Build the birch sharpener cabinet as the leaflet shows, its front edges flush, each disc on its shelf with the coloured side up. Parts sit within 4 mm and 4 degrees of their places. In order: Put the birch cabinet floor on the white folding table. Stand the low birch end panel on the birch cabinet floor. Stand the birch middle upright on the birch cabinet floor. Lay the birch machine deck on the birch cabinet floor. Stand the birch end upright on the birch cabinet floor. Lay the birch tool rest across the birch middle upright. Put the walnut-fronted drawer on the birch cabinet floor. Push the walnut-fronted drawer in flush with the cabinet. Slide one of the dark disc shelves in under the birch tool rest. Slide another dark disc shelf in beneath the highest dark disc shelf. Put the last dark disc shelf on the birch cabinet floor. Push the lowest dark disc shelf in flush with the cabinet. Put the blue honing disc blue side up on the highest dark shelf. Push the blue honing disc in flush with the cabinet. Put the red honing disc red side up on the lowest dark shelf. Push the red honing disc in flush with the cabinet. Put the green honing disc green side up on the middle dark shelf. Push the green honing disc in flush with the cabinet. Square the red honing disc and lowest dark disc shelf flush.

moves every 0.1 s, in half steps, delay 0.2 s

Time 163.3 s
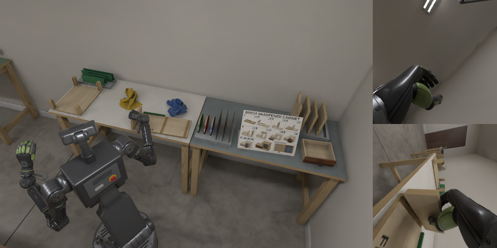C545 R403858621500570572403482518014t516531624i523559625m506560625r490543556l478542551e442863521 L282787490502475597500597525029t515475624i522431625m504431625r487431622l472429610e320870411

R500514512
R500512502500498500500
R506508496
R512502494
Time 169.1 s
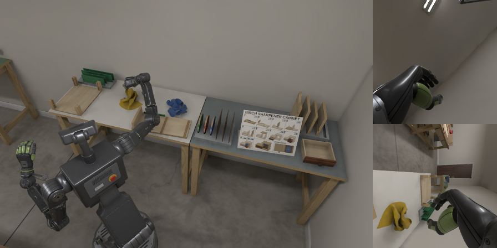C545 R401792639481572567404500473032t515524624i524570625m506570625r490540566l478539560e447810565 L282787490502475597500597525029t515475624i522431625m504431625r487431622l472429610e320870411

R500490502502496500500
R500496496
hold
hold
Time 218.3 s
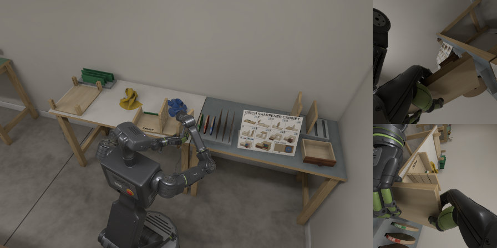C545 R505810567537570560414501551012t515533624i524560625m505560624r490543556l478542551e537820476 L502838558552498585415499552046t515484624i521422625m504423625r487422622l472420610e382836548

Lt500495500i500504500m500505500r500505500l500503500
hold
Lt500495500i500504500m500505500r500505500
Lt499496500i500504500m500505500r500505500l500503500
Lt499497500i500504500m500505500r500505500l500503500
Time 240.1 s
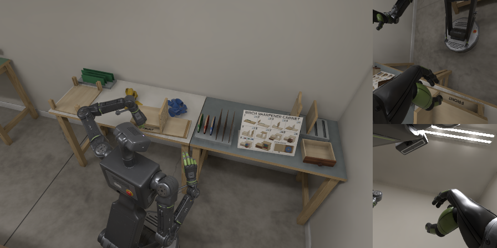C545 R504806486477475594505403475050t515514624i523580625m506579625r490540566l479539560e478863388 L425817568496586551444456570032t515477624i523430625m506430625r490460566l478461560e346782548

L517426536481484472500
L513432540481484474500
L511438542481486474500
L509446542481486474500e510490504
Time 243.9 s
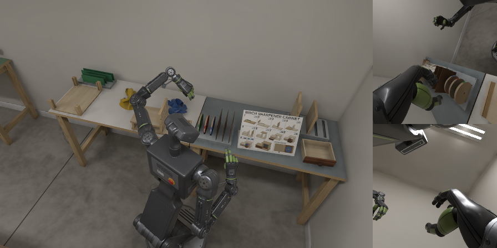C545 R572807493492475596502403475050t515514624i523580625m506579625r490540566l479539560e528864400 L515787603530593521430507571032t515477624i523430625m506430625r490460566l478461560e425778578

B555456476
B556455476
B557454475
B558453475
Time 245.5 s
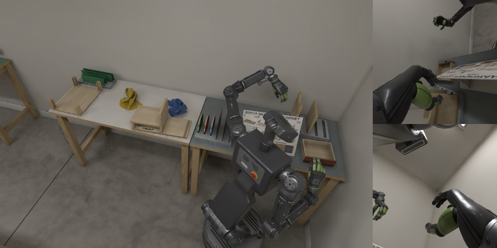C545 R699807477520475595494403475050t515514624i523580625m506579625r490540566l479539560e631864401 L677787599535593512453507588032t515477624i523430625m506430625r490460566l478461560e583778601

B536471484
B533473485
B530476487
B527479489
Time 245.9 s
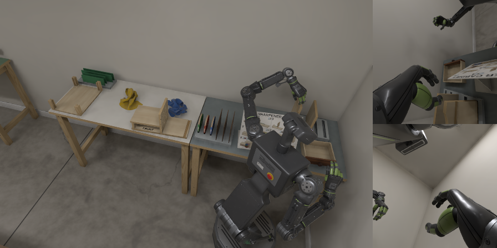C545 R722807471525475594493403476050t515514624i523580625m506579625r490540566l479539560e649863398 L705787593535593510457506590032t515477624i523430625m506430625r490460566l478461560e613778600

B523482490
B519485492
B515488493
B512491495
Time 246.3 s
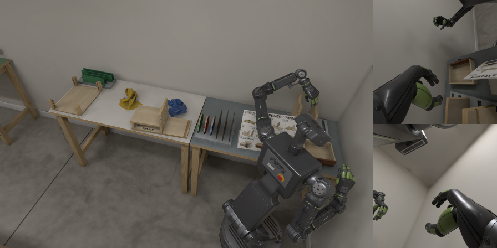C545 R736807466528475593492403476050t515514624i523580625m506579625r490540566l479539560e662864395 L724787589536593509460507592032t515477624i523430625m506430625r490460566l478461560e633778599

B508494497
hold
hold
hold
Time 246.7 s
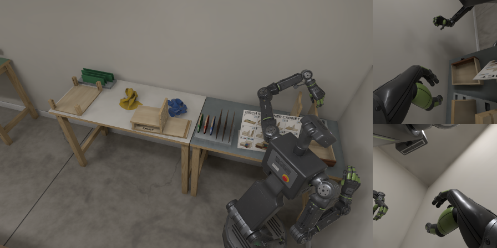C545 R742807464529475592492403476050t515514624i523580625m506579625r490540566l479539560e668863393 L731787587536593508462506592032t515477624i523430625m506430625r490460566l478461560e642778598

hold
hold
hold
hold
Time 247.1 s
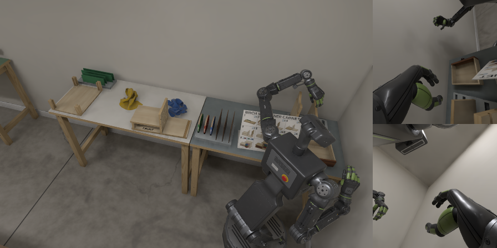C545 R741807464529475592492403476050t515514624i523580625m506579625r490540566l479539560e668864394 L730787587536593508462507592032t515477624i523430625m506430625r490460566l478461560e642778598

hold
hold
L516504500496494500500
L536510503490488502500
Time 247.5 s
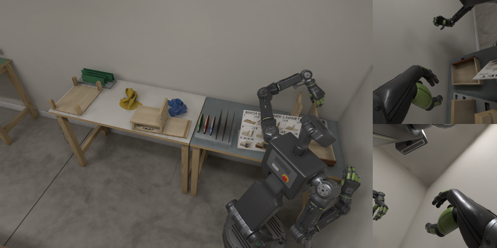C545 R741807464529475592492403476050t515514624i523580625m506579625r490540566l479539560e668864394 L730787587536593508462507592032t515477624i523430625m506430625r490460566l478461560e642778598

L556518509486480504500
L568526515484472506500
L570530523486468508500
L565530529488468510500
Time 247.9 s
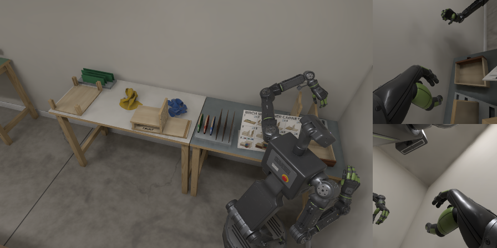C545 R741807464529475592492403476050t515514624i523580625m506579625r490540566l479539560e668864394 L739791589533594505451513586032t515477624i523430625m506430625r490460566l478461560e647779598

L555528533492468512500e542492489
L545530537494466514500
L533528541496466514500
L525530546498466514500
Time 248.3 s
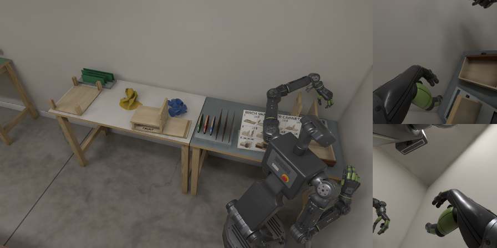C545 R741807464529475592492403476050t515514624i523580625m506579625r490540566l479539560e668863394 L753798596523597503430514570032t515477624i523430625m506430625r490460566l478461560e658779596

L515532550498466514500
L507536550498466512500
L501538548498466512500
L497538546498468510500
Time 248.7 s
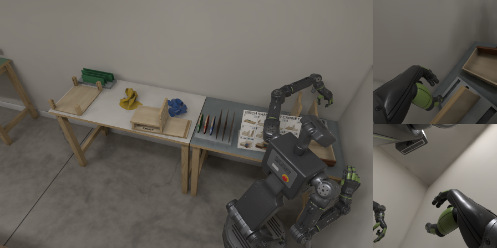C545 R741807464529475592492403476050t515514624i523580625m506579625r490540566l479539560e668863394 L757806607511599505413507549032t515477624i523430625m506430625r490460566l478461560e664778594

L497532536498476508500
L496524524500484506500
L496510510500492502500
L496500502500496500500
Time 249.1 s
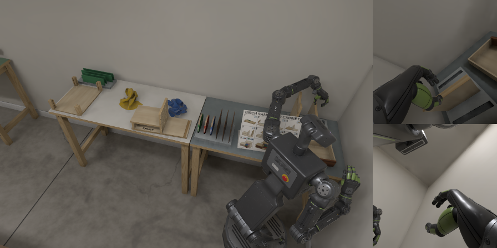C545 R741807464529475592492403476050t515514624i523580625m506579625r490540566l479539560e668863394 L756814616502600505405501530032t515477624i523430625m506430625r490460566l478461560e666780593

hold
hold
hold
L500518498502502500500e496500500
L502540498502502502500
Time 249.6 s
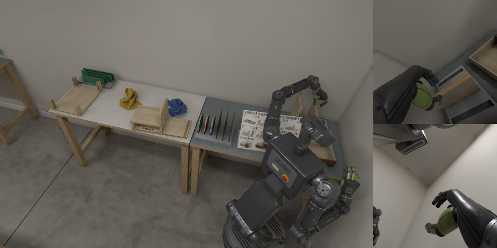C545 R741807464529475592492403476050t515514624i523580625m506579625r490540566l479539560e668863394 L756815617502600505404500527032t515477624i523430625m506430625r490460566l478461560e666781594

L500552498
L500556498
L498552500
L498538500
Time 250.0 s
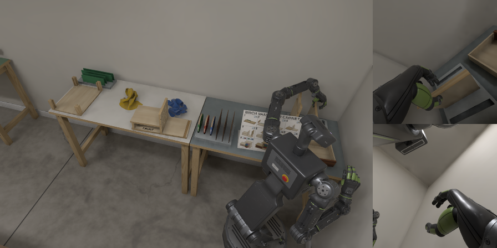C545 R741807464529475592492403476050t515514624i523580625m506579625r490540566l479539560e668864394 L756823617501600506404499528032t515477624i523430625m506430625r490460566l478461560e666783594

L498518498
hold
hold
hold
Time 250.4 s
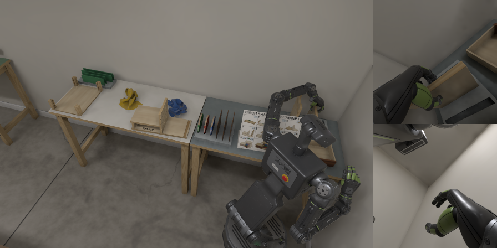C545 R741807464529475592492403476050t515514624i523580625m506579625r490540566l479539560e668864394 L756832618501600505404499528032t515477624i523430625m506430625r490460566l478461560e665787595

L500498498
Lt500496500i500504500m500504500
hold
Lt500496500i500504500m500504500
Lt500496500i500504500m500504500
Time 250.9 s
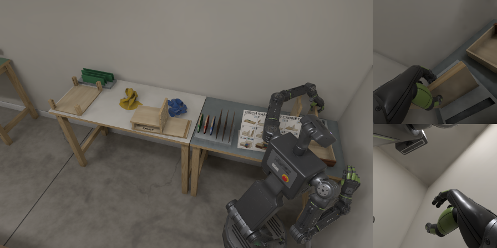C545 R741807464529475592492403476050t515514624i523580625m506579625r490540566l479539560e668864394 L756832618501600505404499528029t515475624i523431625m506431625r490460566l478461560e665787595

Li500504500m500504500
Lt500497500i500504500m500504500
Lt500497500i500505500m500505500
Lt500496500i500505500m500504500
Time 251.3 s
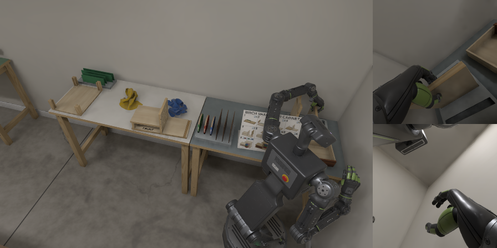C545 R741807464529475592492403476050t515514624i523580625m506579625r490540566l479539560e668864394 L756832618501600505404499528019t515471624i523437625m506437625r490460566l478461560e665787595

Lt500501500i500505500m500505500
Lt501492498i499503499m500503499r500500499l500500499
Lt502481494i499507497m500506496r500500497l501500497
Lt503472490i498509496m499509495
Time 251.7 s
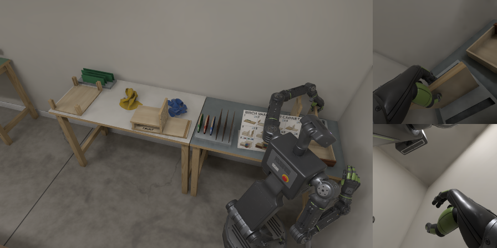C545 R741807464529475592492403476050t515514624i523580625m506579625r490540566l479539560e668864394 L756832618501600505404499528016t515471625i524441626m506441626r490460566l478461560e665787595

Lt503475491i498511496m499510495r500500497l501499497
Li498513496m499512495r500500497l501500498
Ll500500498
Li498513495r500500497l500500498
hold
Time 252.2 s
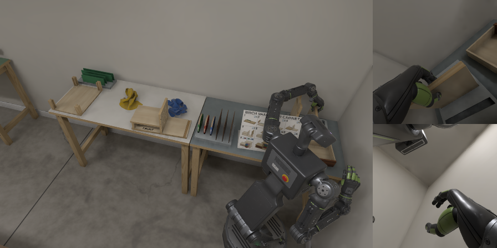C545 R741807464529475592492403476050t515514624i523580625m506579625r490540566l479539560e668864394 L756832618501600505404499528013t515467624i523440625m506440625r490460562l479460556e665787595

L498486496t502475490r500499497l500499498
L498466496
L500444496
L502428496r500499498l500499498
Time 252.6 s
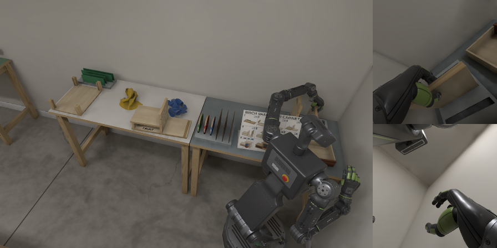C545 R741807464529475592492403476050t515514624i523580625m506579625r490540566l479539560e668864394 L756831618500600505404499528013t515468624i523440625m506440625r490459559l478460553e665787595

L502412496502496500500
L506396498502492498500e516450484
L506388500502488498500r499499499e522442480
L502384502502486500500e527444473
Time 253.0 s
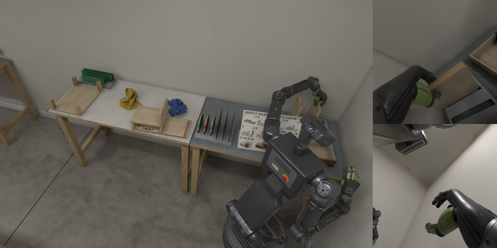C545 R741807464529475592492403476050t515514624i523580625m506579625r490540566l479539560e668864393 L757815618501600506403499526013t515467624i523440625m506440625r490458556l478458551e667782594

L496384504502482500500e525444471
L490386504502480498500e519444470
L482386508502476498500e515444466
L474390511502474498500e515444466
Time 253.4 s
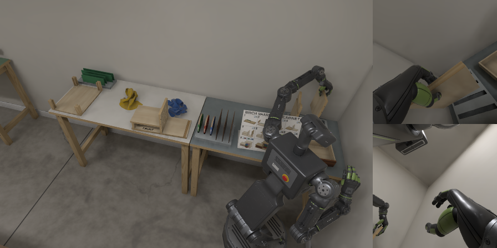C545 R741807464529475592492403476050t515514624i523580625m506579625r490540566l479539560e668863394 L757791620501600507401500514013t515467624i523440625m506440625r489458556l478458551e671770589

L464396515504470498500e501446472
L454404517504466498500e488454478
L446418519504462498500e474460489
L442432521504462498500e462468497
